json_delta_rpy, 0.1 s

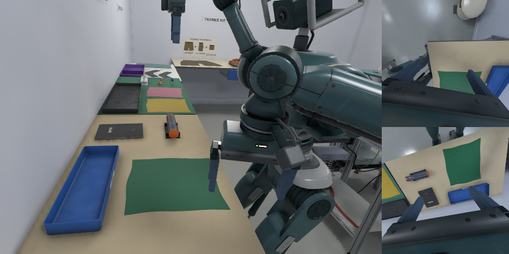R 405 -97 448, 0 0 -100, 0 100 0, 110. L 299 383 234, -1 -10 -99, 98 -21 1, 110. Base. Camera 452 694 493, -13 -90 -41, -99 12 6

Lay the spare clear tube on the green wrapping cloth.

{"left": {"position": {"x": 2.4, "y": -9.7, "z": -10.2}, "rotation": {"roll": 0.3, "pitch": 0.3, "yaw": 1.9}}}
